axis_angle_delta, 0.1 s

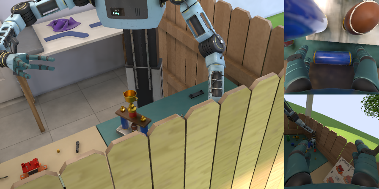R 542 -226 497, 16 98 -7, 93 -13 35, 112, tips 19 -66 131, 19 66 131, -19 66 131, -19 -66 131. L 432 409 34, 3 -7 -100, -67 74 -8, 112, tips 19 66 131, 19 -66 131, -19 -66 131, -19 66 131. Base. Camera 1304 374 1035, -75 -22 -62, -22 97 -8

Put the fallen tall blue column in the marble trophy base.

right rotation: 0.86 0.47 0.20 0.1
left position: 0.0 0.0 0.0; rotation: -0.31 0.74 -0.60 0.1; gripper: 11.0; thumb: 0.0 -0.7 0.0; index: 0.0 0.6 0.0; middle: 0.0 0.6 0.0; ring: 0.0 -0.7 0.0
base: 0.0 0.0 0.0
